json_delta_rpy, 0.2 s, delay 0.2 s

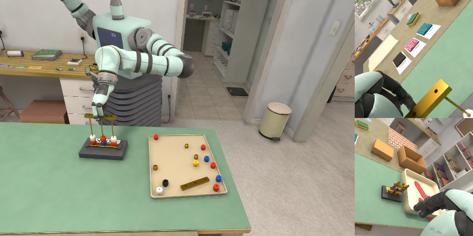R 405 4 474, 0 0 -100, 100 0 0, 81, tips 13 -10 103, 18 89 104, 3 90 105. L 521 426 145, 2 0 -100, -83 -55 -2, 5, tips 15 -26 90, 15 -50 91, 5 -37 53. Base. Camera 882 936 536, -73 -44 -53, -56 82 9

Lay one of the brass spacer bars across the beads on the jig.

{"left": {"position": {"x": 0.2, "y": 0.2, "z": -1.1}, "grip": 0.00}}
